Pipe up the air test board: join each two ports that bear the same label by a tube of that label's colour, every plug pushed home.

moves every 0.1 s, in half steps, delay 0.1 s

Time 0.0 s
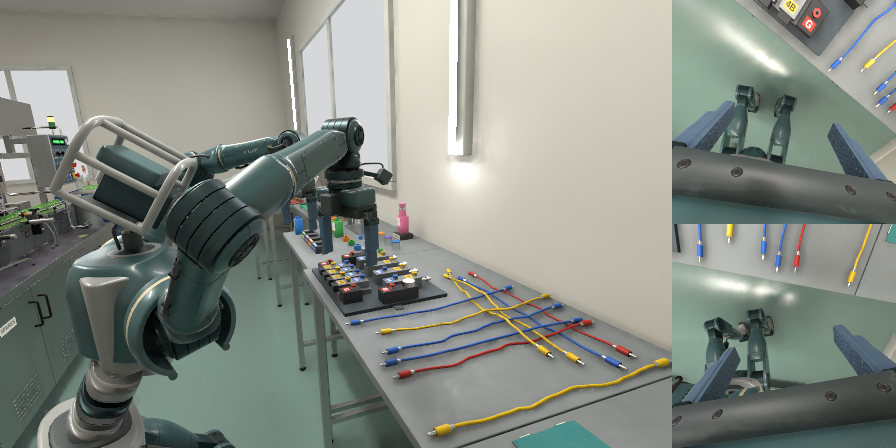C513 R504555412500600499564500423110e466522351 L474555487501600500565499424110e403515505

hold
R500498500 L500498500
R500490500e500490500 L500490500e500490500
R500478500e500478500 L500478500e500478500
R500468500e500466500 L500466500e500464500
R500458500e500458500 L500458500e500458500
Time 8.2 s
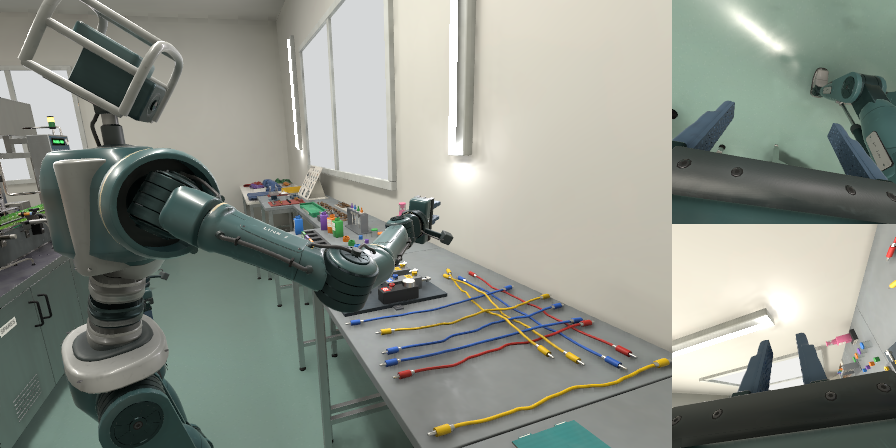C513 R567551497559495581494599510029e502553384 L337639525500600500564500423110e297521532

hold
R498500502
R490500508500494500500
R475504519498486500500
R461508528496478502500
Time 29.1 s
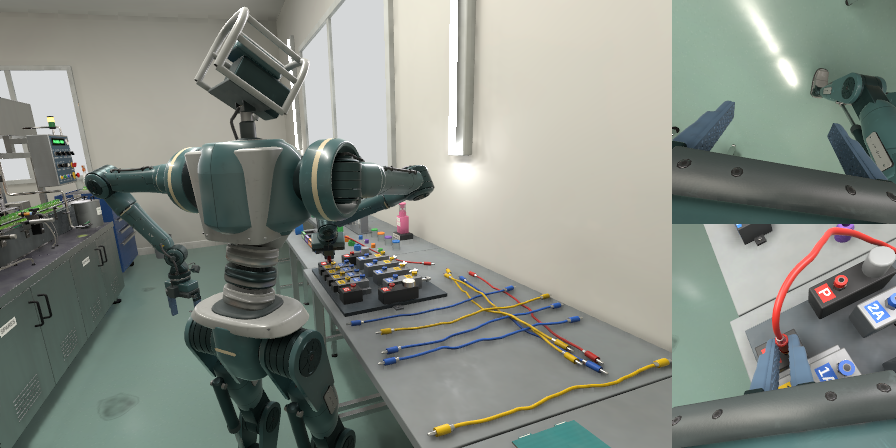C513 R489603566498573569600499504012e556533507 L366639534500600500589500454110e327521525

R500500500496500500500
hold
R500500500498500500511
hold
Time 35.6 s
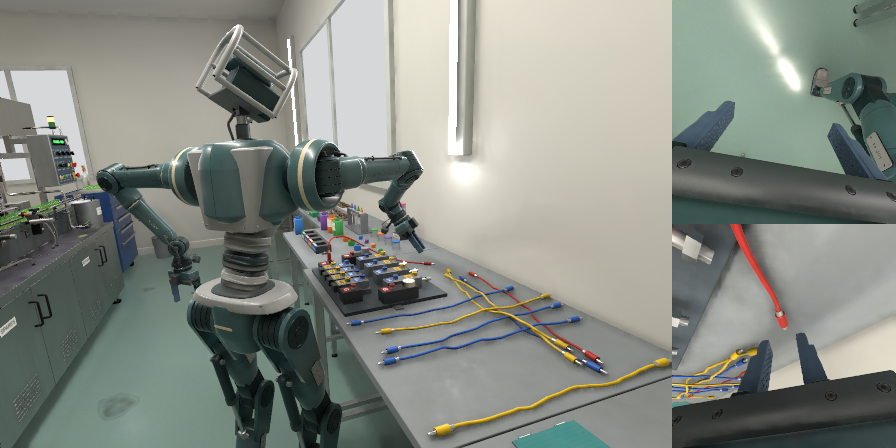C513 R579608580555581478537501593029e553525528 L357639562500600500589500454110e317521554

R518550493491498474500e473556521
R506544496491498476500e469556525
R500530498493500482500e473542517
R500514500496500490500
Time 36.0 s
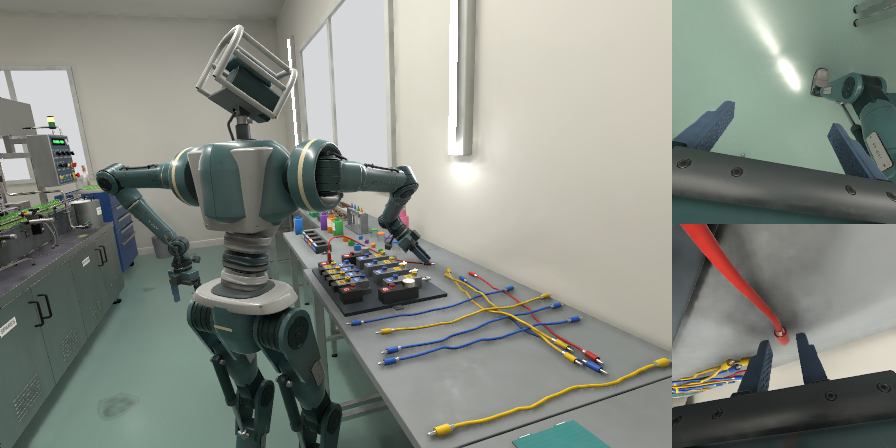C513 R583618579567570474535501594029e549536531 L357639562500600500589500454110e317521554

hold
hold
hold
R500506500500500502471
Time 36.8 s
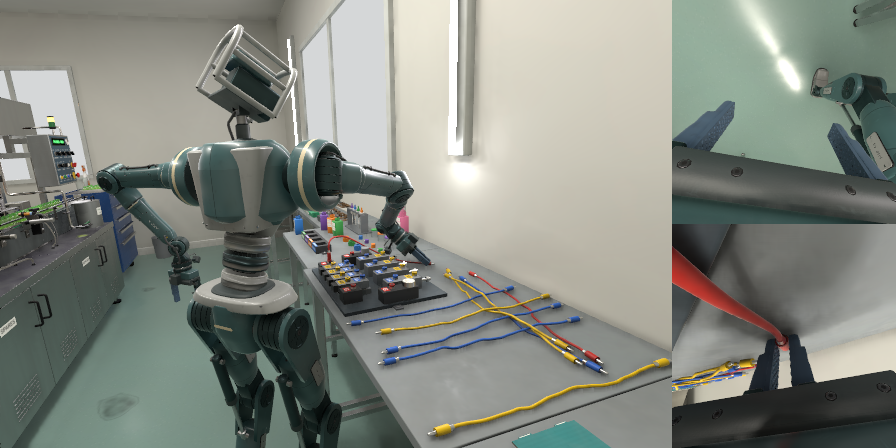C513 R583619579570566473535500594013e547539533 L357639562500600500589500454110e317521554

hold
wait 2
R494474498504500510500
R484446497507500520500
R468430503515502535500
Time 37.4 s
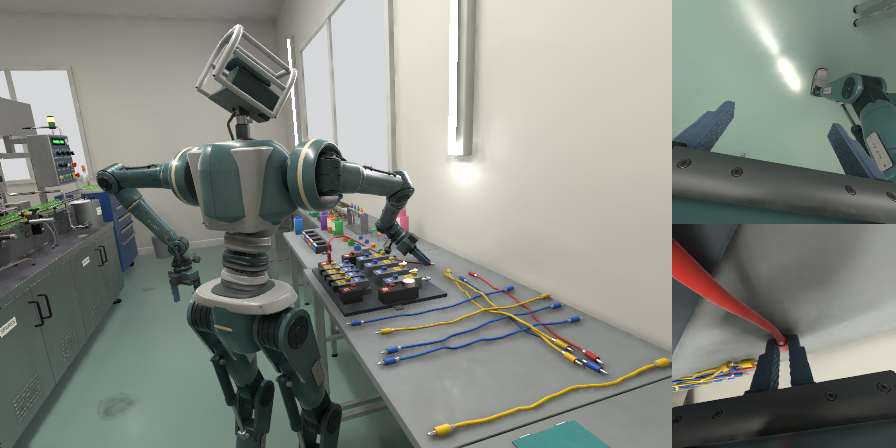C513 R582618579569568474535501594012e549537532 L357639562500600500589500454110e317521554

R442440504518504549500
R422452507522506555500
R410460506522506557500
R400462506524506557500e530480451
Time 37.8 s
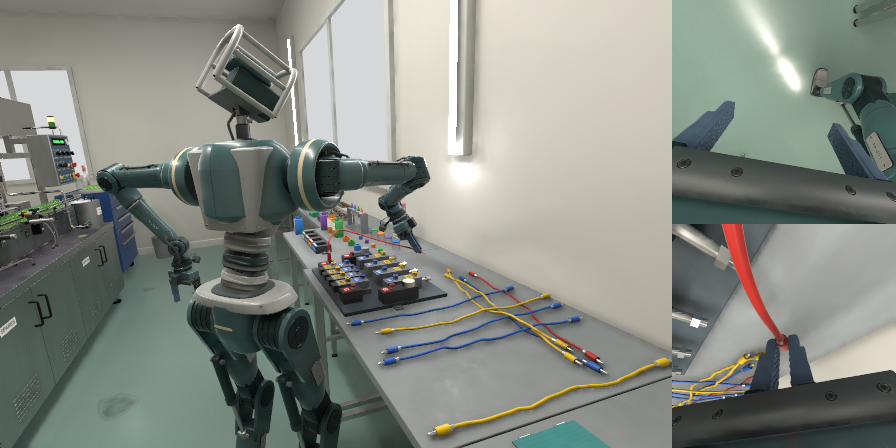C513 R572606579544588482537500593012e558527521 L357639562500600500589500454110e317521554

R394462506524506557500e526488451
R390462505524504557500e524496449
R392462506526504557500e522508449
R396462506526504557500e518512453
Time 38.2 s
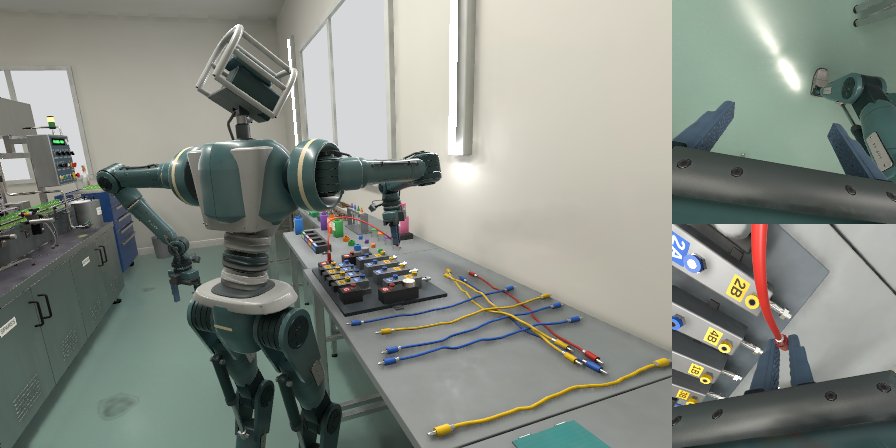C513 R551598580506600497541500591012e564524511 L357639562500600500589500454110e317521554

R402462506526506555500
R406466508528506555500
R410476508528504555500
R409496512526504553500
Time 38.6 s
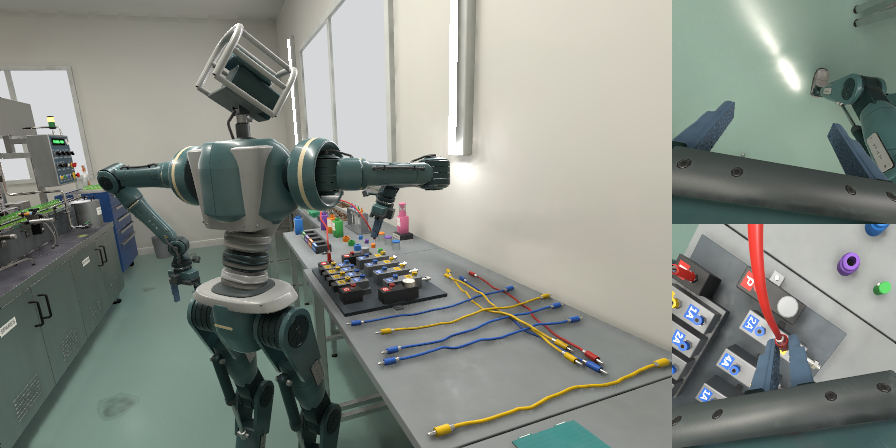C513 R530591582468593516544500590012e567528501 L357639562500600500589500454110e317520554

R411520516522504547500
R435542515515502531500e492546502
R463550512507502514500e492532510
R486534507
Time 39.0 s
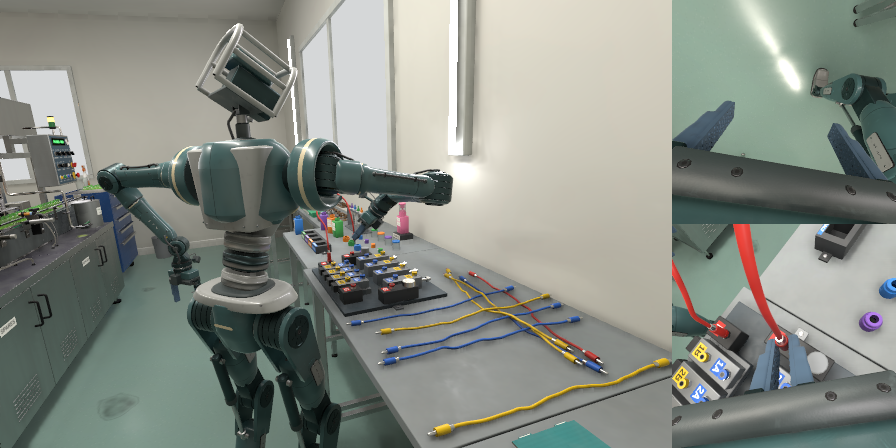C513 R513593584441575530546501589012e567537497 L357639562500600500589500454110e317521554

hold
hold
hold
hold
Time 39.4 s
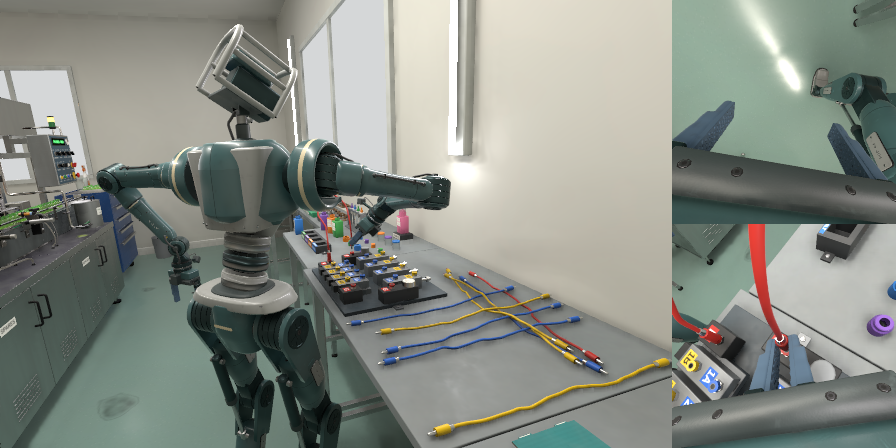C513 R511598585440574531547501588012e566539499 L357639562500600500589500454110e317521554

hold
R500508498
R500514496502500498500
R500516496
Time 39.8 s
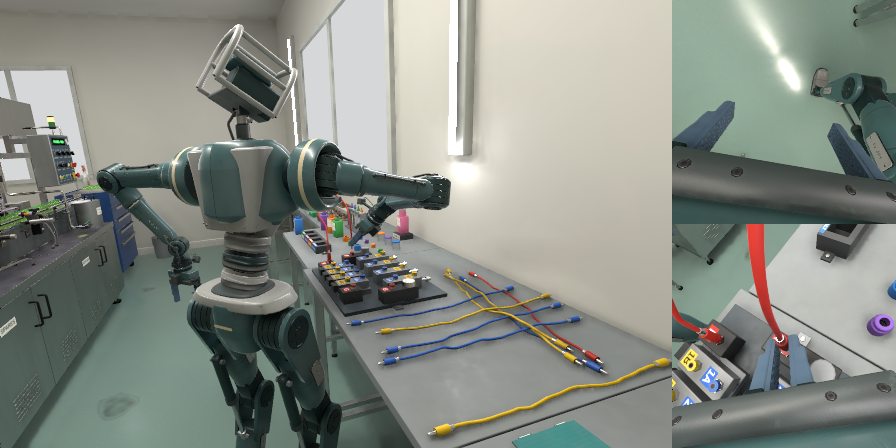C513 R511598585440574531547500589012e566540498 L357639562500600500589500454110e317521554

R500512498
R498506502
R496504504
R500506502
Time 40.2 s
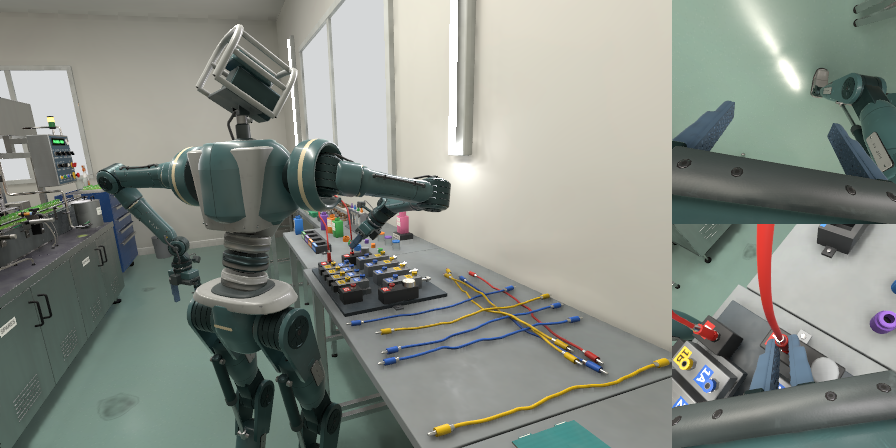C513 R511601585441574532546499589012e566541498 L357639562500600500589500454110e317521554

R502512500
R502512500
hold
hold
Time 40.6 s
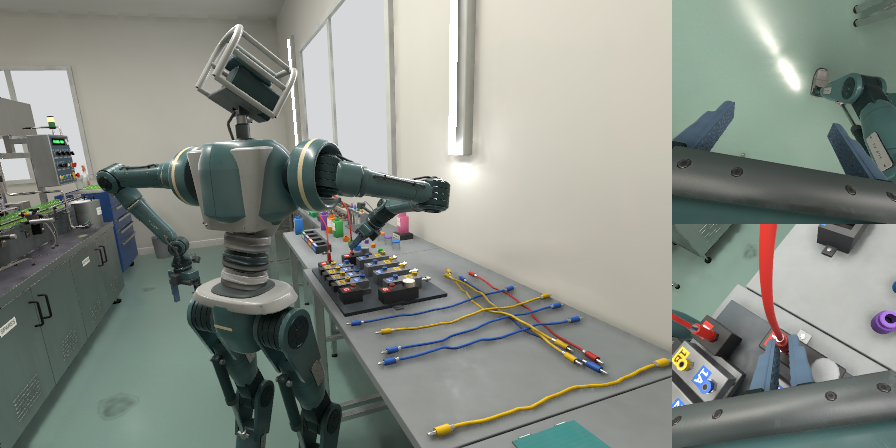C513 R511602585440574532546499589012e566541498 L357639562500600500589500454110e317521554

R502514500
R502522498
R502530500
R502536500
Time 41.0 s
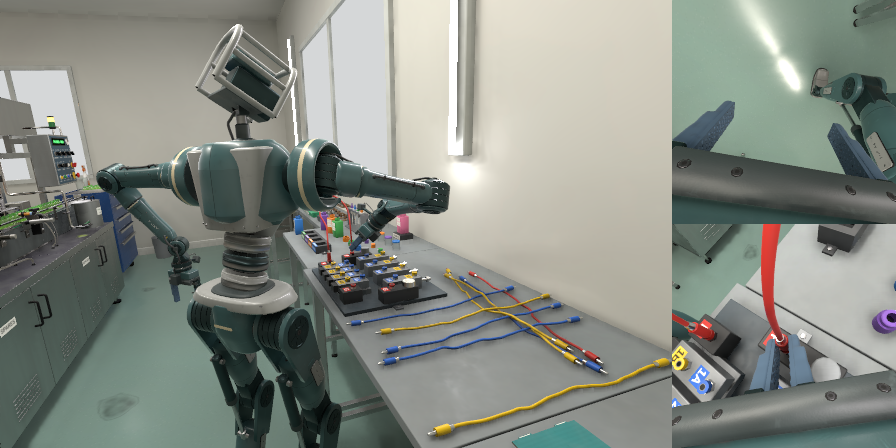C513 R511603585440573532546499589012e566542498 L357639562500600500589500454110e317521554

R502534500
R502526498
R502514498
R502502498
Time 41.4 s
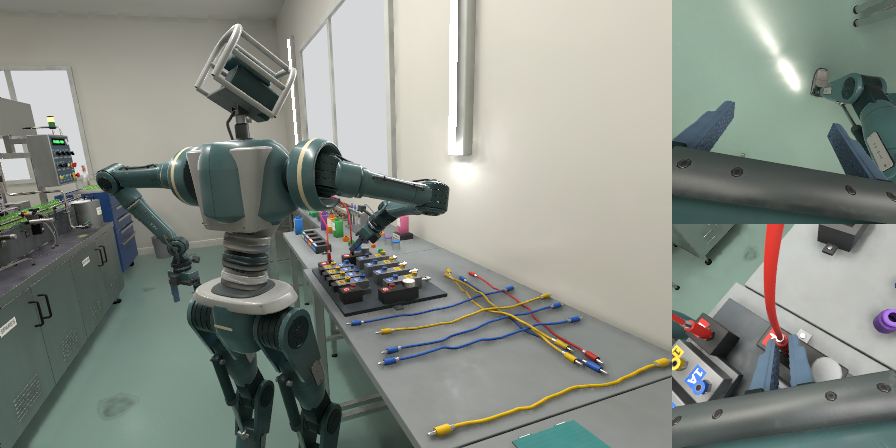C513 R511604585440573533546499589012e565543498 L356639562500600500589500454110e317521554

R502498498
hold
hold
hold
R502498498498500500511
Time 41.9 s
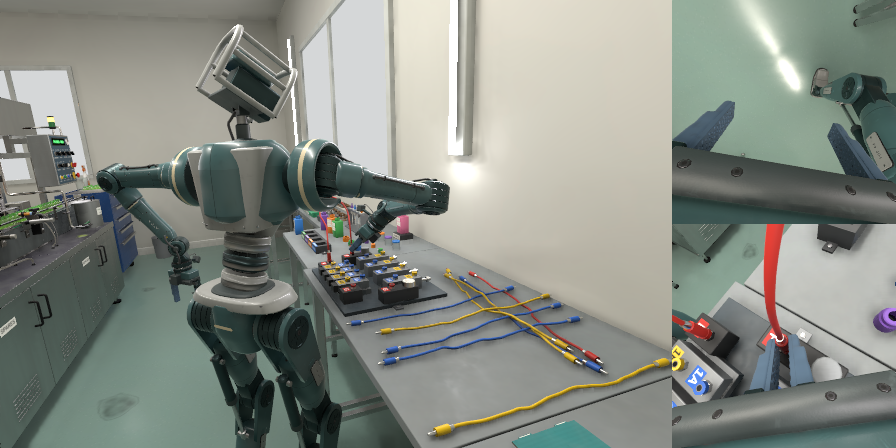C513 R511604585441574532547499589012e566543498 L357639562500600500589500454110e317521554

hold
hold
hold
R502496500
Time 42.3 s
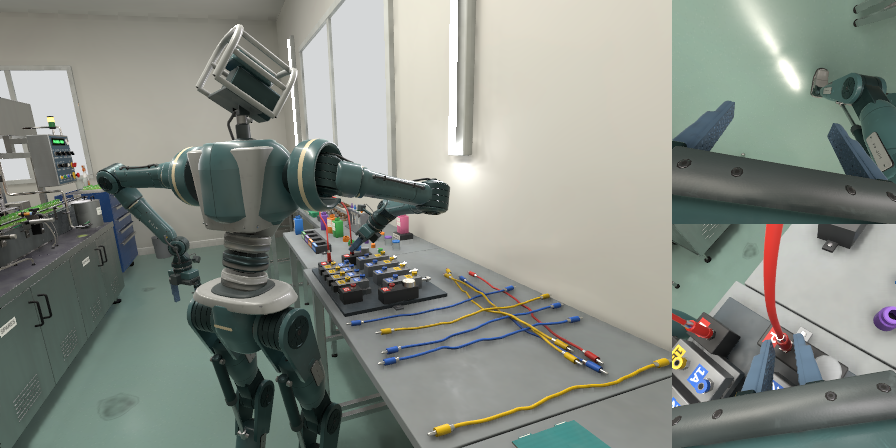C513 R511604585441574531547500588023e566542498 L357639562500600500589500454110e317521554

R518472491e509480486
R537448480498504498504e517462467
R553442466493518488500
R556454458487530479505
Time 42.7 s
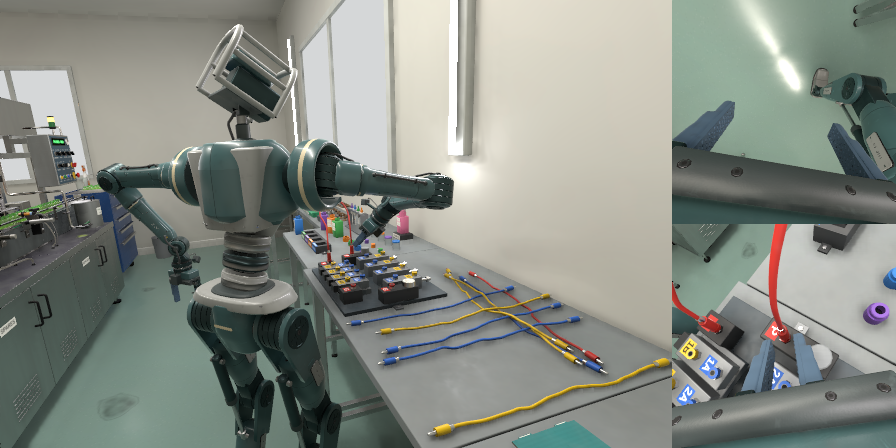C513 R516597582443575532549500587027e567538495 L357639562500600500589500454110e317521554

R550474450483534475500
R538492448481532477500
R519502465487520485500
R507502486
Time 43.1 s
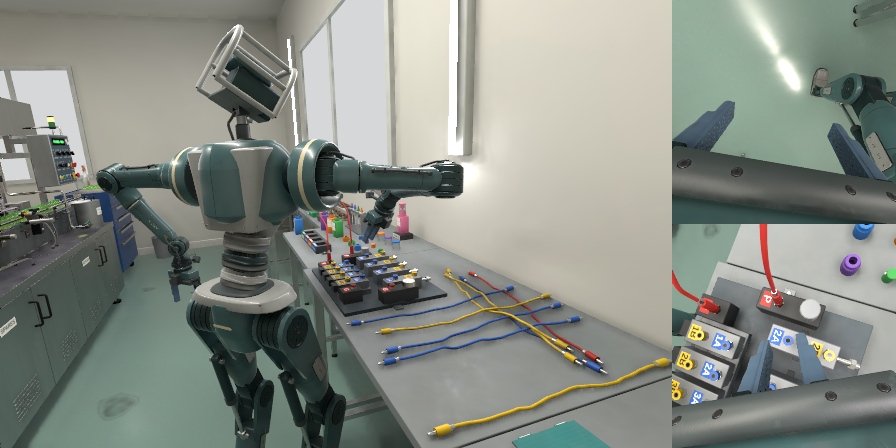C513 R526592572464587534567500574029e570530485 L357639562500600500589500454110e317521554

hold
hold
B496498495
B486493482
